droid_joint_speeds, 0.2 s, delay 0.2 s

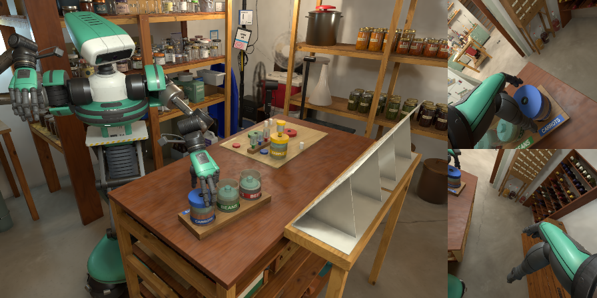R joints 99 64 -47 127 -93 109 -122, 375 -210 359, 0 0 -100, 100 0 0, 96, tips 15 -12 123, 21 106 124, 4 106 125, -13 107 122, -28 104 102. L joints 65 30 -38 74 32 -82 33, 670 256 130, 0 -1 -100, -98 -21 0, 96, tips 15 11 124, 23 -104 125, 6 -104 125, -10 -41 65, -22 -39 58. Torso joints 285. Base. Camera 1440 76 686, -85 28 -45, 31 95 0

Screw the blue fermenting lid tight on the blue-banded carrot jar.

[0.00, 0.00, 0.00, 0.00, 0.00, 0.00, 0.00, 0.00, 0.000, 0.000, 0.000, 0.000, 0.000, 0.000, 0.000, 0.000, 0.000, 0.000, 0.000, 0.000, 0.000, 0.000, 0.000, 0.36, -0.64, -0.08, -0.92, -0.72, -0.74, 1.42, 0.00, 0.000, 0.000, 0.000, 0.000, 0.000, 0.000, 0.000, 0.000, 0.000, 0.000, 0.000, 0.000, 0.000, 0.000, 0.005, 0.000, 0.000, 0.000, 0.00]
